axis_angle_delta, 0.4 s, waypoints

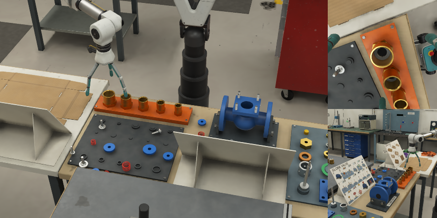R 392 -314 103, 0 0 -100, -64 77 0, 175, tips 0 -96 199, 84 48 200, -83 48 200. Base. Camera 2012 364 1445, -74 -19 -65, -24 97 -2

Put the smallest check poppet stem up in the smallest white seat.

gripper: 15.1; thumb: 0.0 1.5 0.4; index: -1.3 -0.8 0.4; middle: 1.3 -0.8 0.4
base: 0.0 0.0 0.0
